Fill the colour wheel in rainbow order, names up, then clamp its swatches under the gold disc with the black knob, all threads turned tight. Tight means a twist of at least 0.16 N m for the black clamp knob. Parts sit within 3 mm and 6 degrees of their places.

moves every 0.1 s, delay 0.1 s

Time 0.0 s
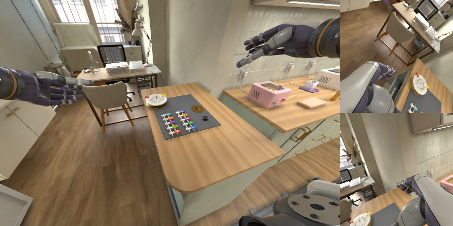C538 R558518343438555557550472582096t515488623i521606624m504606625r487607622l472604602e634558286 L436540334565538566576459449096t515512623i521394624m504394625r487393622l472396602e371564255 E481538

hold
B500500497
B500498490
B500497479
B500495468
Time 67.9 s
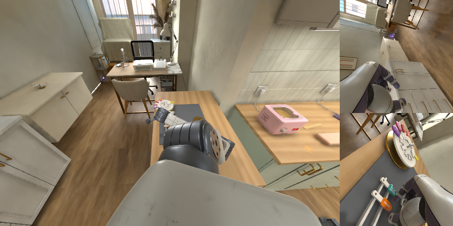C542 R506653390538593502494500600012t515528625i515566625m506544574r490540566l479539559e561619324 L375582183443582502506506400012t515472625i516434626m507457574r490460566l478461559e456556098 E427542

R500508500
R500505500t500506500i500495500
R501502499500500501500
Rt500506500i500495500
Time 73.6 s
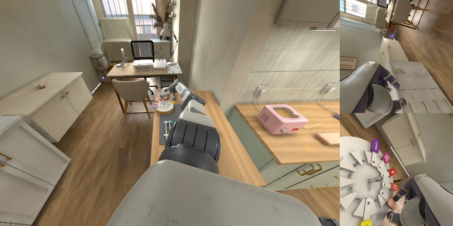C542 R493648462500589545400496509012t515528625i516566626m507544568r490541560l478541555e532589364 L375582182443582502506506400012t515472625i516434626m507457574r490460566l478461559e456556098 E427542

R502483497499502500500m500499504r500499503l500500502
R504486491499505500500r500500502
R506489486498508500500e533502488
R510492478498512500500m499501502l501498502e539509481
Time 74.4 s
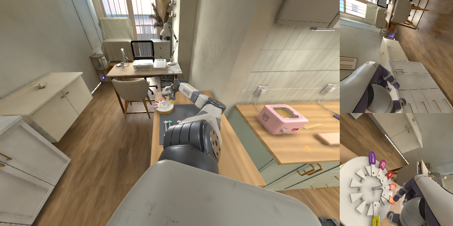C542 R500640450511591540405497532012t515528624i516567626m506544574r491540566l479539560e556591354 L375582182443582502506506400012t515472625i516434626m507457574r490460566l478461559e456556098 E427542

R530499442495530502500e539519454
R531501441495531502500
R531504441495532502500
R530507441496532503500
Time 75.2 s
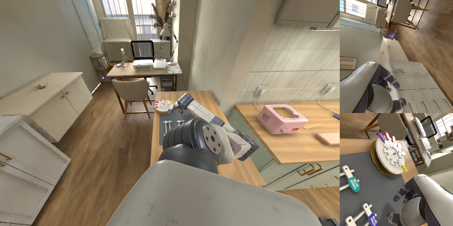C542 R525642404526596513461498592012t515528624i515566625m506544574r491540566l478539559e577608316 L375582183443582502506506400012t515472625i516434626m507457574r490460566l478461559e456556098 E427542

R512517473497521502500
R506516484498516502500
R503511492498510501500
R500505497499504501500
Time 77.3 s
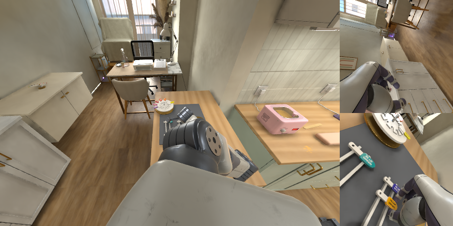C542 R531656391524597501494500600006t515532625i515563626m506544574r491540566l478539559e573618302 L375582183443582502506506400012t515472625i516434626m507457574r490460566l478461559e456556098 E427542

Rt501506498i501494499m500500497l501500497
Rm500500497r500500497
Rt500506499m500500497r500500497l500500498
R499496501m500500497l500501498
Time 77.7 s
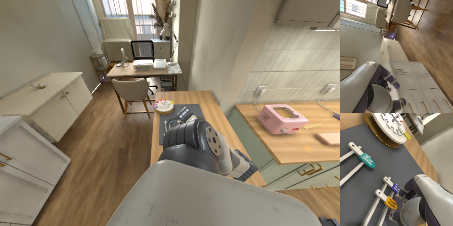C542 R531656391524597501494500600005t515533624i516562625m506544571r490540562l479539557e573618302 L375582182443582502506506400012t515472625i516434626m507457574r490460566l478461559e456556098 E427542

R498489503m500500497r500501498
R496482510500497500500t500505499i500495499e504491516
R491480521500492499500m500500499
R487480533500487499500r499500500
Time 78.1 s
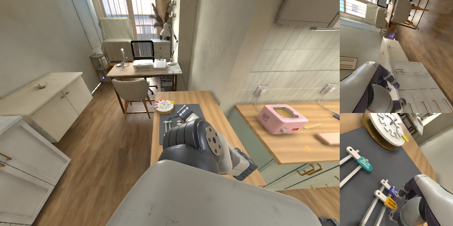C542 R530652393524597502492500600005t515533624i516562625m506544567r490541560l479540555e573617304 L375582183443582502506506400012t515472625i516434626m507457574r490460566l478461559e456556098 E427542

R482482542500484499500t501505499m500500501
R480483547500482499500
R479484549501482499500
R479486550501482499500
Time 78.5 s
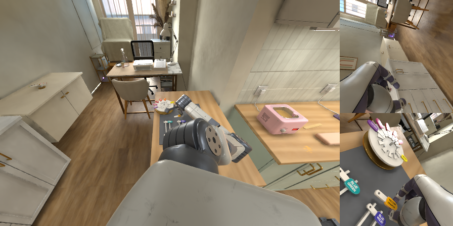C542 R523645409525597506472501596005t515533625i515562626m506544568r490541560l479540555e572610320 L375582182443582502506506400012t515472625i516434626m507457574r490460566l478461559e456556098 E427542

R479488551501482499500
R479491551501482498500
R479493551502482498500
R478496551502481499500
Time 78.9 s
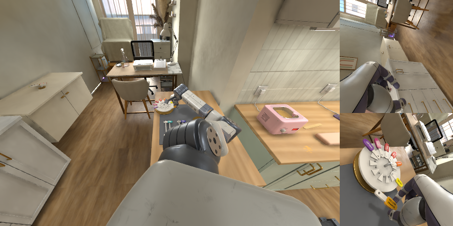C542 R515640429524596513449501586005t515533625i515562626m506544568r490541560l479540555e566602338 L375582182443582502506506400012t515472625i516434626m507457574r490460566l478461559e456556098 E427542

R479499549502481499500
R481503546502481499500
R484508540502482499500
R488512530502485500500
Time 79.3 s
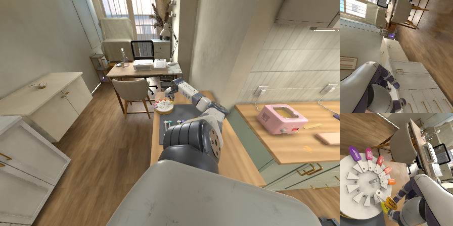C542 R506639450522595521428501569005t515533625i515562626m506544568r490541560l479540555e555593353 L375582182443582502506506400012t515472625i516434626m507457574r490460566l478461559e456556098 E427542

R493516519501488500500
R497514509501492500500
hold
hold
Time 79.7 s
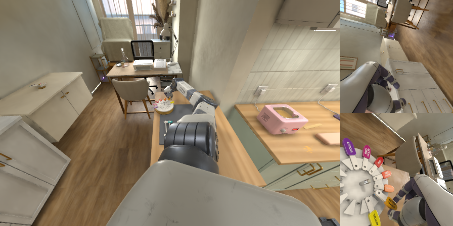C542 R503644459518595526417501556005t515533625i515562626m506544568r490541560l479540555e545590359 L375582182443582502506506400012t515472625i516434626m507457574r490460566l478461559e456556098 E427542

R500501499
hold
hold
hold
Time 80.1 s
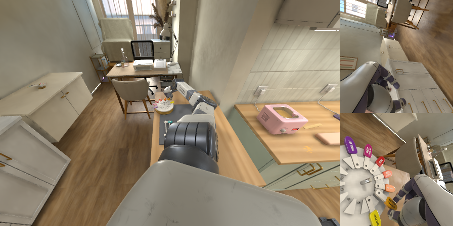C542 R503645459518595527417500555005t515533625i515562626m506544568r490541560l479540555e545590360 L375582183443582502506506400012t515472625i516434626m507457574r490460566l478461559e456556098 E427542

hold
R499501500
hold
hold
hold
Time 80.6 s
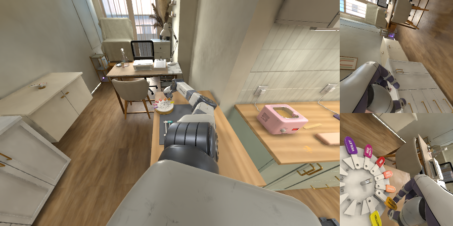C542 R502645459518595527417500555005t515533625i515562626m506544568r490541560l479540555e544590360 L375582182443582502506506400012t515472625i516434626m507457574r490460566l478461559e456556098 E427542

hold
R502501499502500502500
R503502498504500503500
R503504498504501502500
R501504500
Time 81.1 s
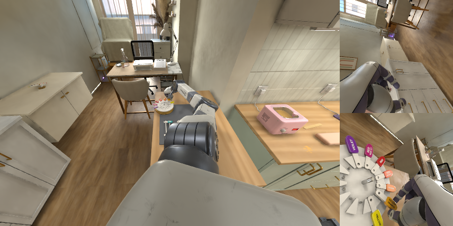C542 R503645459516594530417496555005t515533625i515562626m506544568r490541560l479540555e546592358 L375582182443582502506506400012t515472625i516434626m507457574r490460566l478461559e456556098 E427542

R500505500
R500505500
R500504500
R500504500
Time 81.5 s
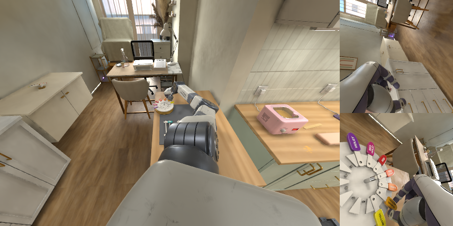C542 R503647459516594531417496556005t515533625i515562626m506544568r490541560l479540555e547593357 L375582182443582502506506400012t515472625i516434626m507457574r490460566l478461559e456556098 E427542

hold
hold
hold
Rt500502499i501497499
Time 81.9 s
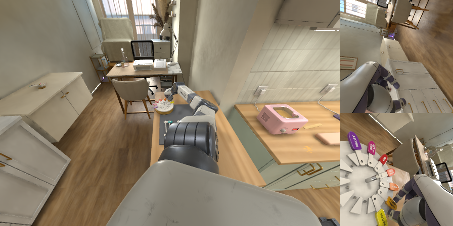C542 R503648459516594531417495556005t515533625i515562626m506544568r490541560l479540555e546594357 L375582182443582502506506400012t515472625i516434626m507457574r490460566l478461559e456556098 E427542

R500500500499499501500t501500500i500500501
Rt500498500i500502500
R500500500500500500500t500496500i499504500
Rt500496500i500504499
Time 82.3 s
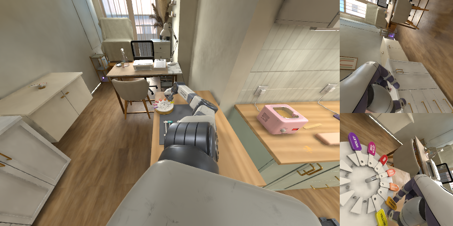C542 R503648459514594530417495555008t515531625i515563626m506544568r490541560l479540555e546594357 L375582183443582502506506400012t515472625i516434626m507457574r490460566l478461559e456556098 E427542

R500500500t500496500i500503500m500500501r500500501l500500501
Rt500498500i500501500m500499503r500500502l500500502
Rm500499504r500499504
Rr500499504l500500502
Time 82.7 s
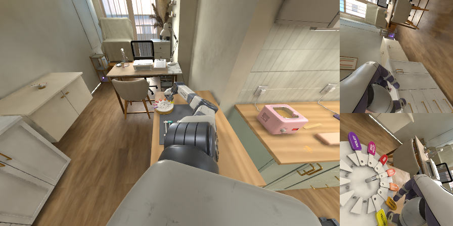C542 R503648459515594530417495556013t515527625i515567626m506544570r490541561l478540556e546594357 L375582183443582502506506400012t515472625i516434626m507457574r490460566l478461559e456556098 E427542

R500499501m500500502l500500502
Rm500500502r500500502
hold
Rl501500501
Rr500500501
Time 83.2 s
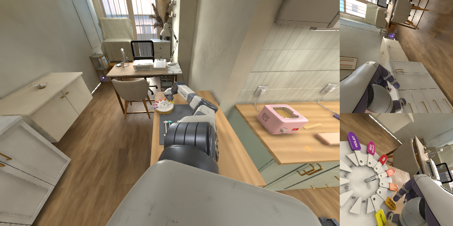C542 R503648459515594530417495556013t515527625i515567626m506543573r490540566l479540559e546594357 L375582182443582502506506400012t515472625i516434626m507457574r490460566l478461559e456556098 E427542

hold
R500495499l500499501
R500486499
R501480492498502501500e514491498
R501480481495506503500
R502483465492510506500
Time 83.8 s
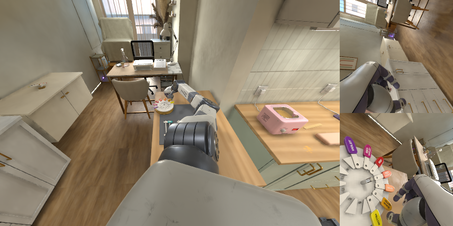C542 R503643458515594530418495556013t515527625i515567626m506543573r490540566l478539560e548592357 L375582182443582502506506400012t515472625i516434626m507457574r490460566l478461559e456556098 E427542

R504485450489514508500
R506488439488517510500
R506492432488519511500
R506496428487519512500
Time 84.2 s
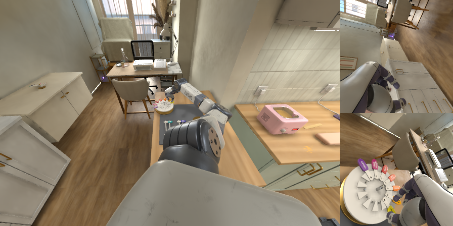C542 R504637439509598515429496571013t515527625i515567626m506543573r490540566l478539560e561596347 L375582182443582502506506400012t515472625i516434626m507457574r490460566l478461559e456556098 E427542

R505499428488519513500
R505502427489519514500
R505505427490519515500e517528436
R506509427490519516500
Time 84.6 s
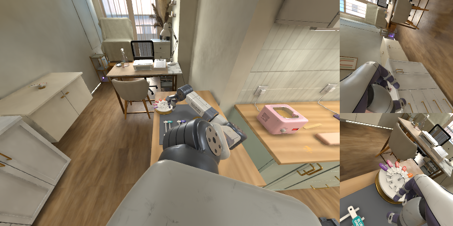C542 R506636410493600500451497587013t515527625i515567626m506543573r490540566l478539560e572607326 L375582182443582502506506400012t515472625i516434626m507457574r490460566l478461559e456556098 E427542

R506512430491519517500
R505516437493518516500
R503520446495517515500
R501522460496514513500
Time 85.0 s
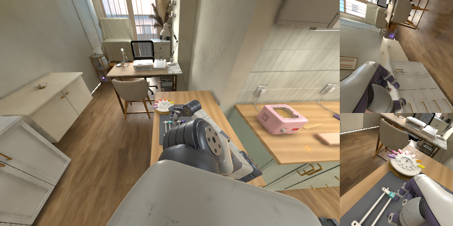C542 R508640382470595494477498597013t515527625i515567626m506543573r490540566l478539560e574618296 L375582183443582502506506400012t515472625i516434626m507457574r490460566l478461559e456556098 E427542

R501523474497511511500
R501519487498507507500
R501511495
hold
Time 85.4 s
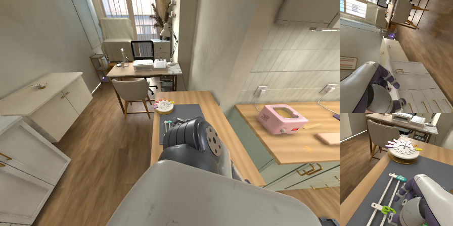C542 R508648370455589497494500600013t515527625i515567626m506543573r490540566l478539560e568623274 L375582183443582502506506400012t515472625i516434626m507457574r490460566l478461559e456556098 E427542

hold
hold
R499502501
R499505501
R499509501
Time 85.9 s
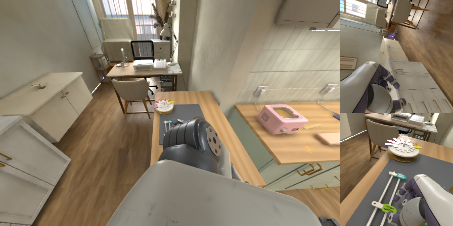C542 R508649370455589497494500600013t515527625i515567626m506543573r490540566l478539560e567623274 L375582183443582502506506400012t515472625i516434626m507457574r490460566l478461559e456556098 E427542

R500511501
R500511500e501499498
R500510500e504497499
R500509500e507495500
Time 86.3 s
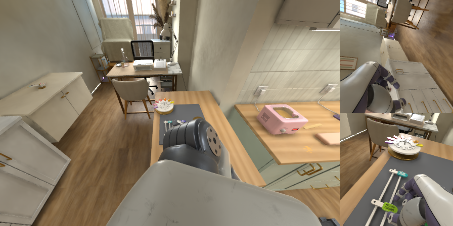C542 R508653370455589497494500600013t515527625i515567626m506543573r490540566l478539560e567623273 L375582182443582502506506400012t515472625i516434626m507457574r490460566l478461559e456556098 E427542

R500507500t500506500i500494500e507495501
R500504500500500501500e506496501
Ri501493500
Rt500501499i500497499
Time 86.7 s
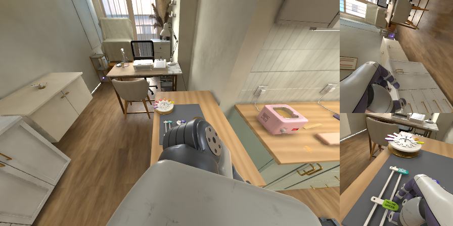C542 R508656370454589497494500600007t515531625i515563626m506543574r490540566l478539560e569621273 L375582182443582502506506400012t515472625i516434626m507457574r490460566l478461559e456556098 E427542

Rt500505498i501494498r500501499l501500499
Rt500508497i501492497m500500497r500500497l501500497
hold
Rt501508498m500500497r500500497
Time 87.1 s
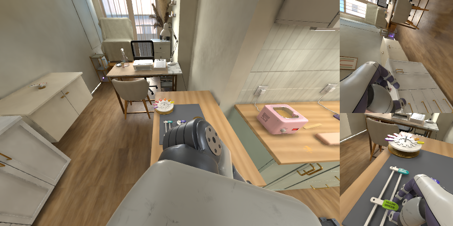C542 R508656370454589497494500600005t515532624i516561625m506543573r490540565l479539559e569621273 L375582182443582502506506400012t515472625i516434626m507457574r490460566l478461559e456556098 E427542

Rm500500497r500500497l501500498
Rm500500497l501500498
R500496501t501506499i501494499m500500497r500500497l500500498
R500489503m500500497l500501498
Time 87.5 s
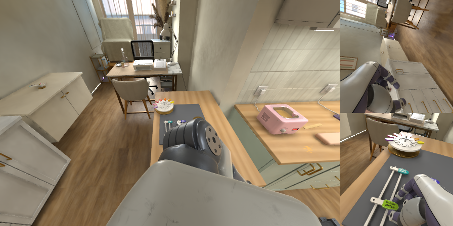C542 R508656370454589497494500600005t515532624i516561625m506543569r490540562l479539556e569621273 L375582183443582502506506400012t515472625i516434626m507457574r490460566l478461559e456556098 E427542

R501484511t501505499i501495499m500501498r500501498
R502482522500501499500l500501499
R502483534500502499500i500495498r500502500
R502485543500502499500t500505499m500500501
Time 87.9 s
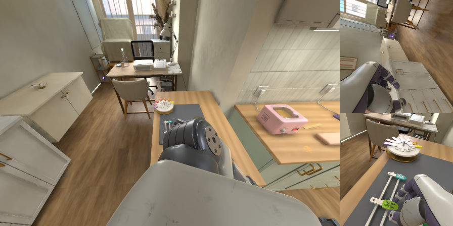C542 R508651374454589497495500600006t516532624i516561626m506544566r490540559l479540554e571621279 L375582183443582502506507400012t515472625i516434626m507457574r490460566l478461559e456556098 E427542

R503486550500503498500l500500501
R504488552
R503489553501503498500i501496499
R503491552501503498500
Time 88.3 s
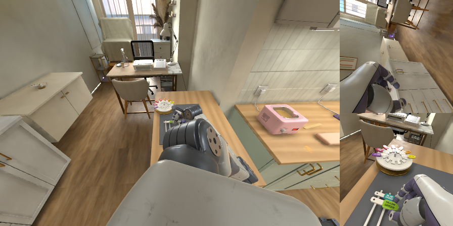C542 R509645393456590498498501600006t515531624i515561625m507544567r490542560l478540554e570621298 L375582182443582502506506400012t515472625i516434626m507457574r490460566l478461559e456556098 E427542

R503492553501503498500
R504494553500502498500m500500501
R504495553500503498500
R504497552500503498500
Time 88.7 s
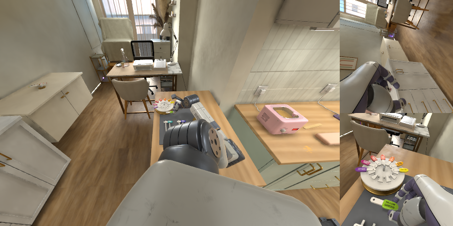C542 R511642415458591500501500600006t515532624i516561625m507544567r490542560l478540554e566618318 L375582183443582502506506400012t515472625i516434626m507457574r490460566l478461559e456556098 E427542

R503500548501503498500
R502502542501502498500
R502506532501502498500
R502509522500502499500
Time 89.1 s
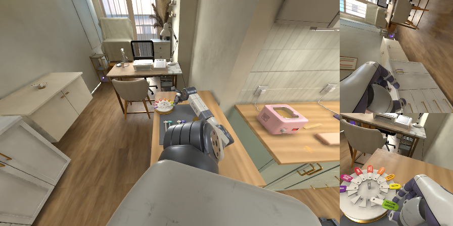C542 R512641434460592501504501600006t515532624i516561625m507544568r490542560l478540554e560612333 L375582182443582502506506400012t515472625i516434626m507457574r490460566l478461559e456556098 E427542

R501509512500502499500
R500504505
hold
R500500500
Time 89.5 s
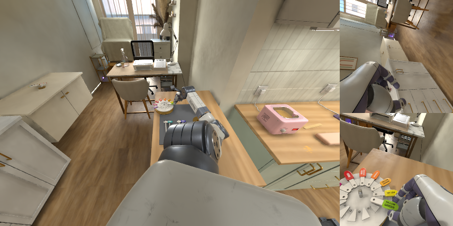C542 R513644441462592502506501600006t515532624i516561625m507544568r490542560l478540554e557611338 L375582182443582502506506400012t515472625i516434626m507457574r490460566l478461559e456556098 E427542

hold
R500501500501500500500
R501501499502502502500
R502503498503503504500
R501504498
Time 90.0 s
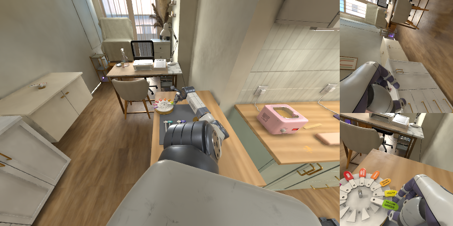C542 R513644441461592503507499600006t515532624i516561625m507544568r490542560l478540554e557612337 L375582182443582502506506400012t515472625i516434626m507457574r490460566l478461559e456556098 E427542

R500506499
R500506501
R500507501t502505499i500496499r500500501
R500506500
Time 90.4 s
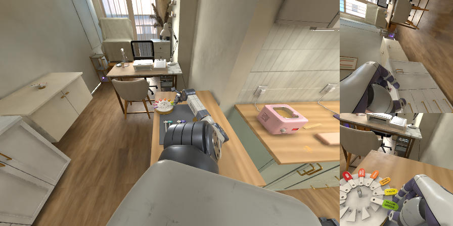C542 R513646441459591506509498600006t515532624i516561625m507544568r490542560l478540554e557614335 L375582183443582502506506400012t515472625i516434626m507457574r490460566l478461559e456556098 E427542

R500505500
R500504500
hold
Rt499504499
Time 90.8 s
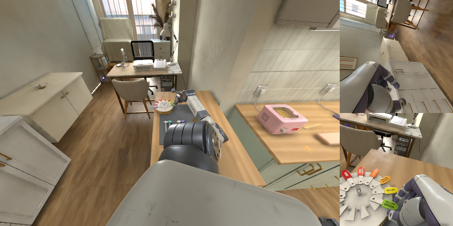C542 R513648441458591506509497600006t517532624i515562626m507544568r490542561l478540554e556614335 L375582183443582502506507400012t515472625i516434626m507457574r490460566l478461559e456556099 E427542

hold
hold
R500501501
hold
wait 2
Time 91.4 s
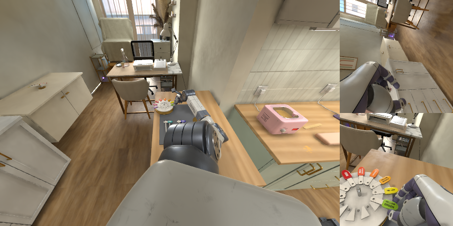C542 R513648441458591506509498600006t516532624i515562626m507544568r490542561l478540554e556614335 L375582183443582502506506400012t515472625i516434626m507457574r490460566l478461559e456556098 E427542

hold
R500500500
hold
hold
hold
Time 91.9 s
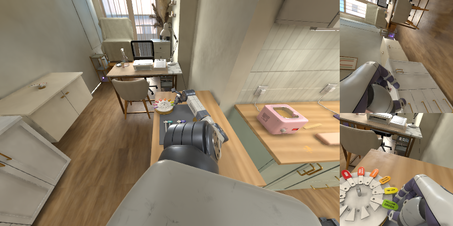C542 R513648441459591506509498600006t516532624i515562626m507544568r490542561l478540554e556614335 L375582182443582502506506400012t515472625i516434626m507457574r490460566l478461559e456556098 E427542

R500502500t500503499i500497499
R500503500500500501500t500501500i500499500
Rt500498500i500502500
Rt500496500i500504500
R499501500t500496500
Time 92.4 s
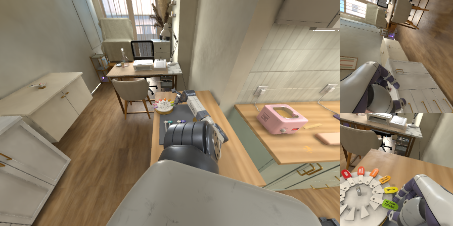C542 R513648441458591506509498600007t516531625i515562626m507544568r490542561l478540554e556614335 L375582183443582502506506400012t515472625i516434626m507457574r490460566l478461559e456556098 E427542

hold
hold
R500492500
R501483498
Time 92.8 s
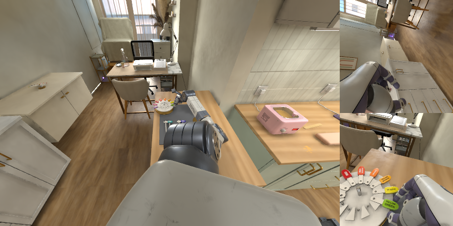C542 R513649441458591506509498600012t515528624i515566626m507544568r490542561l478540554e556614335 L375582183443582502506506400012t515472625i516434626m507457574r490460566l478461559e456556098 E427542

R503477490m500500502r500499502l500500501
R506476478500499500500r500500502l501499503
R510481464500498500500m500500502r500500502l501498503
R514488454500497501500m500500502r500500502l501499503
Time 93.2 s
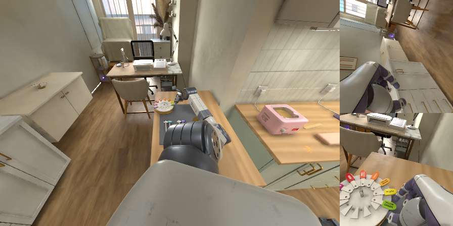C542 R514641436458591506509498600013t515527625i515566626m507544569r490541562l478540556e560614332 L375582182443582502506506400012t515472625i516434626m507457574r490460566l478461559e456556098 E427542

R515495448499497501500m500500502r500500502l500500502
R515499446499497501500m500500502
R515503446499497501500m499500502r500499501l500500501
R515505447499496501500r500499501l500500501
